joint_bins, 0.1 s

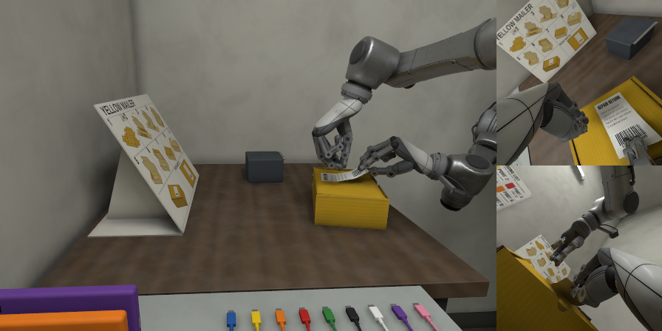R joints 10 6 -51 71 -97 -64 105, 592 -24 102, 85 -24 -46, 48 4 87, 0, tips 17 43 134, 26 55 136, 9 53 135, -11 47 60. L joints 61 29 -75 89 46 -75 76, 668 39 127, -28 0 -96, -96 0 28, 0, tips 17 -43 134, 26 -53 135, 6 -53 135, -11 -44 65. Torso joints 857. Base. Camera 799 795 315, 10 -96 -26, -99 -10 1

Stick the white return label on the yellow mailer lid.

128 128 128 128 128 128 128 0 128 128 128 128 128 128 128 128 128 128 128 128 132 120 125 119 132 129 128 0 128 128 128 128 128 128 128 128 128 128 128 128 128 128 128 128
